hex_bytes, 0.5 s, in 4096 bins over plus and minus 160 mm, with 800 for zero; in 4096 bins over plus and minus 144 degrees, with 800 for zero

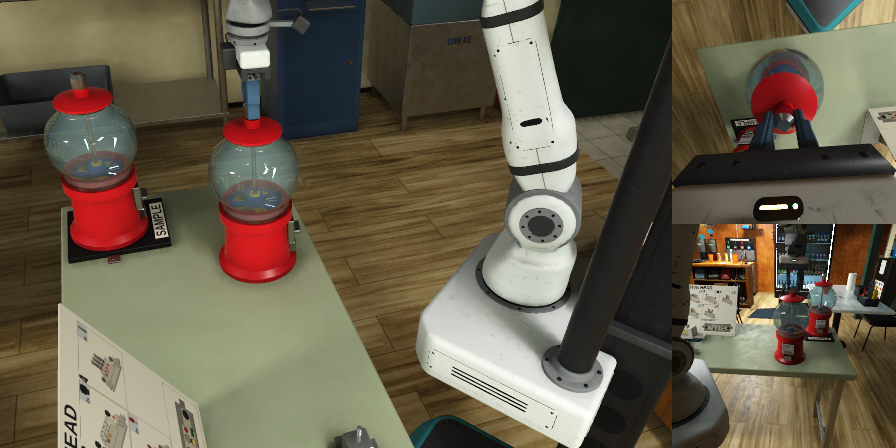R -127 508 1011, 0 100 0, 30 0 -95, 27. Base. Camera 1685, 2 60 80, 100 -4 0

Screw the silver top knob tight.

7FC8017FC8048016C1A61800800800
